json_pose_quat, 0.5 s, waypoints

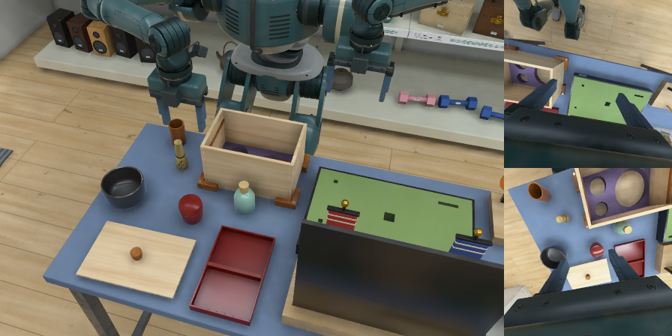R 497 -49 1010, 0 0 -100, 0 100 0, 73. L 296 292 1022, 0 0 -100, 0 100 0, 110. Base. Camera 1157 332 1666, -64 -22 -74, -31 95 -2
{"right": {"position": [0.497, -0.049, 1.010], "rotation": [0.001, -0.002, 1.000, 0.000], "gripper": 0.073}, "left": {"position": [0.296, 0.292, 1.022], "rotation": [0.002, 0.000, 1.000, 0.000], "gripper": 0.110}, "base": [0.000, 0.000, 0.000]}

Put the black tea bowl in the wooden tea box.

{"right": {"position": [0.542, -0.202, 0.917], "rotation": [0.001, -0.007, 1.000, -0.002], "gripper": 0.036}, "left": {"position": [0.280, 0.290, 1.022], "rotation": [0.000, 0.000, 1.000, 0.000]}}
